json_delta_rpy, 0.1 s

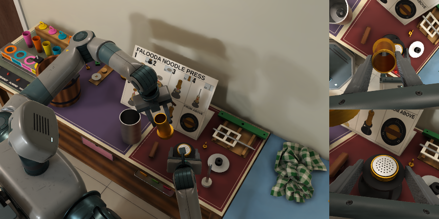R 590 -108 865, 63 52 -57, 64 -77 0, 92. L 535 -23 1053, 21 -12 -97, 82 -52 24, 50. Base. Camera -99 -612 2198, 46 42 -78, 69 -72 2

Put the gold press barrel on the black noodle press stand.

{"right": {"position": {"x": 0.0, "y": -0.4, "z": -0.1}, "grip": 0.64}, "left": {"position": {"x": 6.8, "y": -16.0, "z": -12.2}, "rotation": {"roll": 1.2, "pitch": 2.9, "yaw": 4.1}, "grip": 0.31}}
